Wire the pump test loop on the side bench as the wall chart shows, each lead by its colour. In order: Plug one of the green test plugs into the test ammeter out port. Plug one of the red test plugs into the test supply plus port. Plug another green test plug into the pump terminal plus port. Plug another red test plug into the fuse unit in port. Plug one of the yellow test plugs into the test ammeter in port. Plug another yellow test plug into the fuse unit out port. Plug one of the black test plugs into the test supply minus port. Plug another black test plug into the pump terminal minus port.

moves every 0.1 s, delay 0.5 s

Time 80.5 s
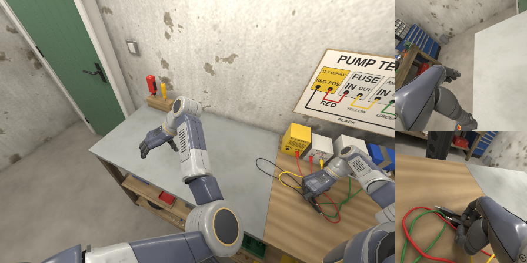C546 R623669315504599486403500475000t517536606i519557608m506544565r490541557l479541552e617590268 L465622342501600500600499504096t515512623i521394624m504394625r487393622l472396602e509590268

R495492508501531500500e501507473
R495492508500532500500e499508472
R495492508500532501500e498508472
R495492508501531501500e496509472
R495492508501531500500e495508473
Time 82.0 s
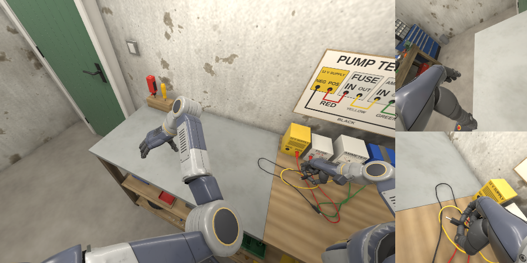C546 R616652330486599498480499598000t517536606i519557609m506545562r490543556l478542551e618596230 L465622343501600500600499504096t515512623i521394624m504394625r487393622l472396602e509591269

R496502509501532499500
R495503509501532499500
R494504509500532499500e484523529
R494504509500532499500e487517534
R495504509500532499500e488513537
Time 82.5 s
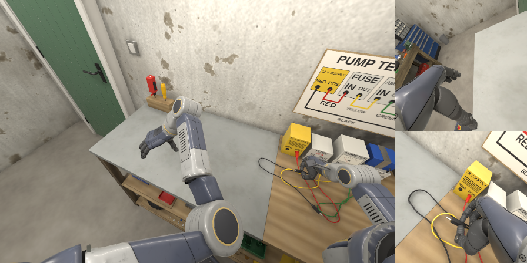C546 R613652335487599507537498593000t517536606i519557609m506545562r490543556l478542551e614602229 L465622343501600500600499504096t515512623i521394624m504394625r487393622l472396602e509591269

R495504508500532500500e488509540
R494504508500532500500e489504542
R494504509500532499500e489500544
R494505510500531499500e489497545
R494505511500531500500e488495545
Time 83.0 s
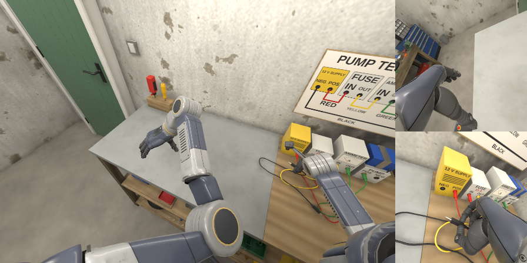C546 R611654342495599514586497552000t517536606i519557609m506545562r490543556l478542551e603616245 L465622342500600500600499504096t515512623i521394624m504394625r487393622l472396602e509590269

R495507512500531500500e486492545
R496509513500528500500
R499513512500521500500
R501514511500513500500
R501508506
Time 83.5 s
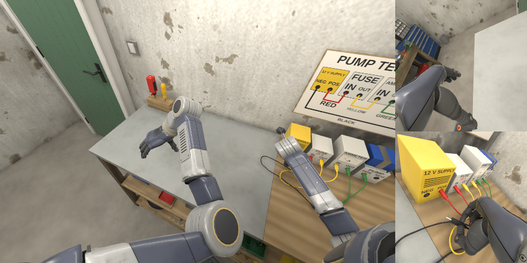C546 R608657347504599514600497495000t517536606i519557609m506545562r490543556l478542551e597617268 L465622342501600500600499504096t515512623i521394624m504394625r487393622l472396602e509591268

hold
hold
hold
R503499506501501499500
R506499513501502499500
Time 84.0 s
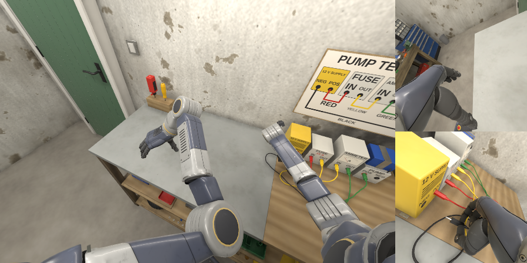C546 R608663353509599511590497457000t517536606i519557609m506545562r490543556l478542551e591613282 L465622342501600500600499504096t515512623i521394624m504394625r487393622l472396602e510590268

R508498517501503499500
R508499518
R507498516500501500500
R505498512
R503498507
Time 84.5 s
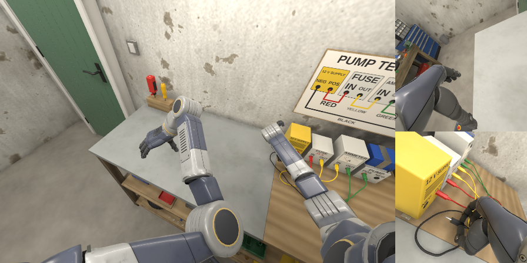C546 R609664356510599512590496456000t517536606i519557609m506545562r490543556l478542551e590611286 L465622342501600501600499504096t515512623i521394624m504394625r487393622l472396602e509590268

R502499504
R501498503
R501498502
R501498503501500500500
R501498504
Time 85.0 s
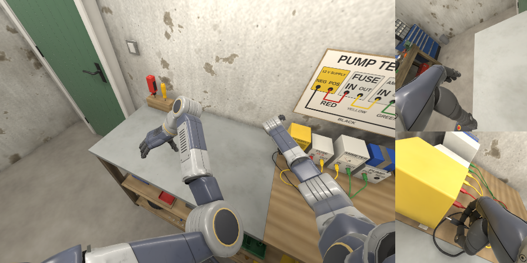C546 R613664364510599511588496453000t517536606i519557609m506545562r490543556l478542551e587605293 L465622342501600500600499504096t515512623i521394624m504394625r487393622l472396602e510590268

hold
hold
hold
hold
R500498502
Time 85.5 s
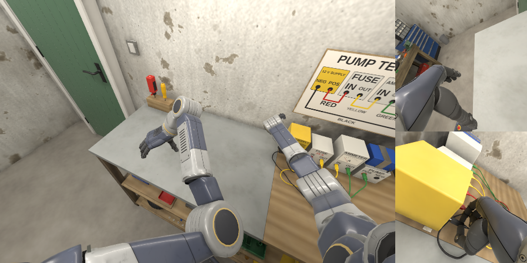C546 R614664366510599512588497453000t517536606i519557609m506545562r490543556l478542551e586604295 L465622342501600501600499504096t515512623i521394624m504394625r487393622l472396602e510590268

R501498505
R501498507
R501498508
R502497509
R502497509
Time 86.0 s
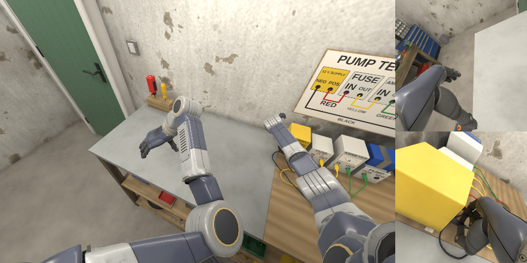C546 R615664367510599512588497453000t517536606i519557609m506545562r490543556l478542551e586603296 L465622342501600500600499504096t515512623i521394624m504394625r487393622l472396602e510590268

R501498507
hold
hold
hold
R500497504t504517489i504481487
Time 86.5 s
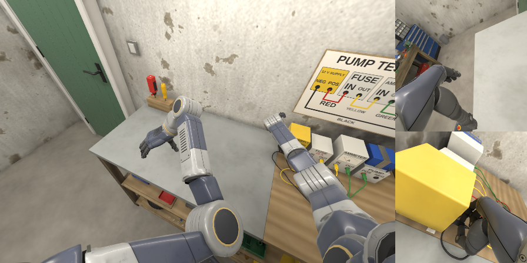C546 R616664369510599511588496453000t516536606i518557609m506545562r490543556l478542551e584601300 L466622343501600501600499504096t515512623i521394624m504394625r487393622l472396602e510590269

R500498503t501506497i501493496
R500498502t500499500i500501500
R500499501t500498500i500502500
R499500499t501496501i500503500
R498498496t500495501i499504500
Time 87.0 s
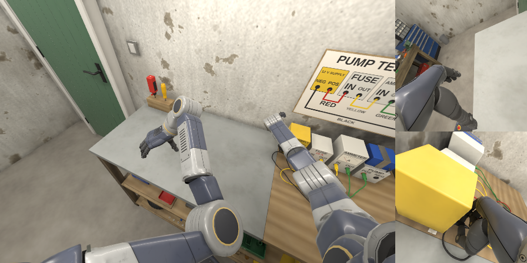C546 R616664369510599511588496452000t516536606i518558609m506545562r490543556l478542551e584601299 L466622343501600501600499504096t515512623i521394624m504394625r487393622l472396602e510590269

R495487492500499499500t501495500i499506499m500499505r500498504l500498504
R492476488502498499500m500499506r500499503l500499503e515506485
R486470484505494498500t501498500i500502499m500501507r500498507l501498506
R481468482507490497500m500500506r500499504l501500503
R478467481508488496500i500499500m500500505r500500504l500500503
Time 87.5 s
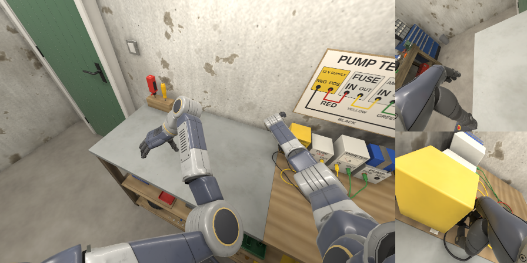C546 R616664368510599512588497453005t516533606i518561609m506545562r490543556l478542551e585602297 L465622342501600500600499504096t515512623i521394624m504394625r487393622l472396602e509590268

R474466481511484496500t501500500m500499504r500500502l500500502
R469464480514481497500m500500502r500500502e511516463
R465461477515478498500r500500502e510514461
R463459476516476498500r500500502l501500501e506514460
R462457476515474500500r500499501e504512462
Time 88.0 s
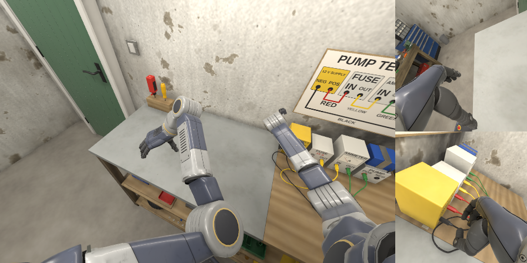C546 R608648362512596524594497465010t517529606i517565608m506544572r490541563l478540557e593610284 L465622342500600500600499504096t515512623i521394624m504394625r487393622l472396602e509590268

R461456477513474502500e503508467
R461457478511474503500l500499501e504504474
R461457478510474503500e505500480
R462457479508474504500e507497487
R463457480507475504500e509493495
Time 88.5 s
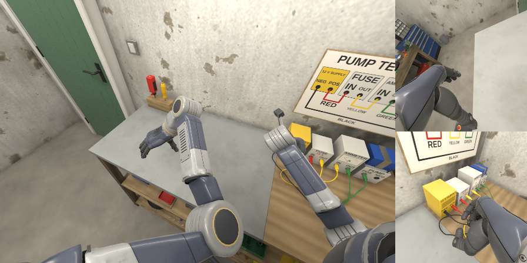C546 R589626351499585552600498506010t518530606i517565608m506544574r490541566l479540559e598618263 L465622342501600500600499504096t515512623i521394624m504394625r487393622l472396602e509590268

R469464483505479504500e510492501
R477474487504484503500e508493502
R486485493502490502500
R494494497
R498498499
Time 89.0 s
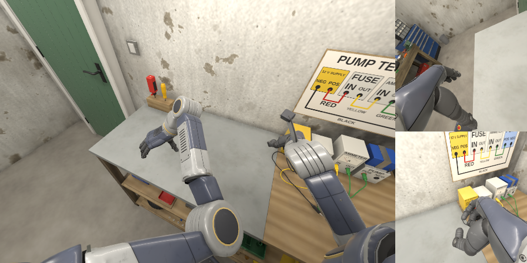C546 R568603340467574558586499550010t518530606i517565608m506544574r490540566l478539560e601617254 L465622342501600500600499504096t515512623i521394624m504394625r487393622l472396602e509591269

hold
hold
B498496500
B492486500
B485473500
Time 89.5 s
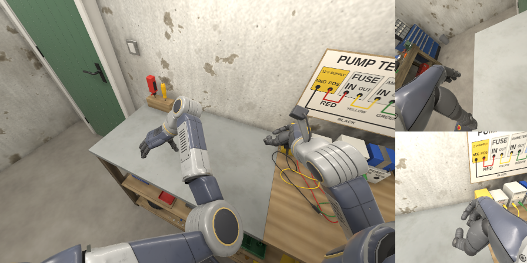C546 R561595337455571555577500563010t518530606i517565608m506544574r490540566l478539560e604615255 L465622342501600500600499504096t515512623i521394624m504394625r487393622l472396602e509590269

B479461500
B474453500
B472448500
B471448500
B473451500
B477457500
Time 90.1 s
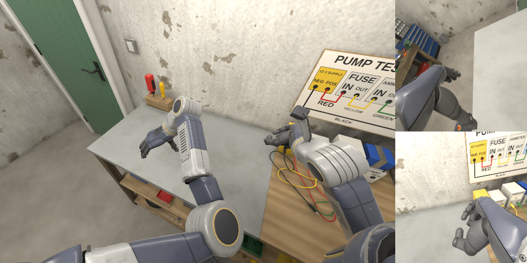C546 R562595336456571555578499563010t518530606i517565608m506544574r490540566l478539560e609615252 L466623342501600500600499504096t515512623i521394624m504394625r487393622l472396602e515590266

B482466501
B487477500
B494490500
hold
hold
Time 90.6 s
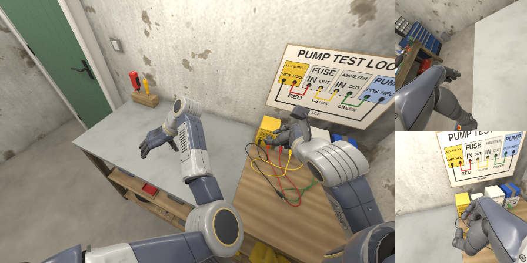C546 R561595337455571555577500563010t518530606i517565608m506544574r490540566l478539560e605615255 L465622343500600501600500504096t515512623i521394624m504394625r487393622l472396602e510591268

hold
hold
hold
hold
hold
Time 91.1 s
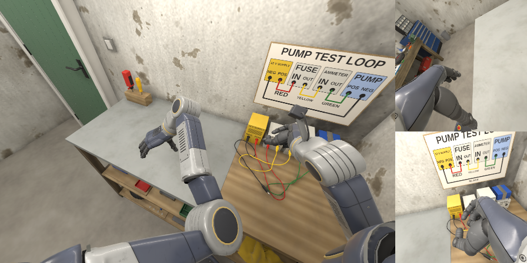C546 R560595337455571555577500563010t518530606i517565608m506544574r490540566l478539560e602615256 L464622343500600501600500504096t515512623i521394624m504394625r487393622l472396602e508591270

hold
hold
R501505499499494499500t500499500i500501500
R504512498497486498500
R506518497496478496500
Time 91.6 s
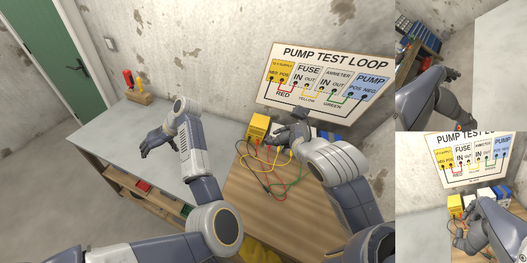C546 R561595337455571555578500563010t518530606i517565608m506544574r490540566l478539560e603615255 L465622342500600501600500504096t515512623i521394624m504394625r487393622l472396602e509590269

R507523498496472494500t500499500
R507525499496470494500e506494475
R507525499497469493500e511489485
R507525498498468493500
R506526498498468492500
